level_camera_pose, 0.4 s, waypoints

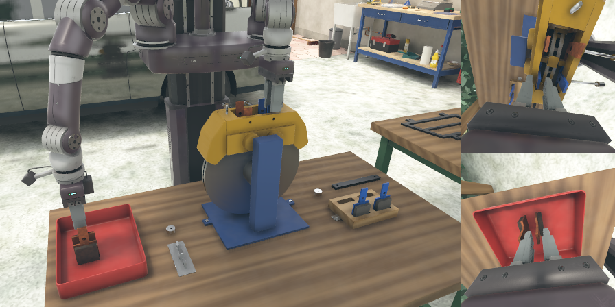R -372 570 733, 0 100 0, -39 0 92, 22. L 116 320 904, 0 100 0, -38 0 92, 24. Base. Camera 1377, 1 46 89, 100 -1 0
R407643433500600500461500592022 L529580476500600500462500592024 B500500500

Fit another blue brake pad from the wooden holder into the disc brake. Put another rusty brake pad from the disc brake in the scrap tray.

R408629434500600499461501592022 L531572476500600500462500592024
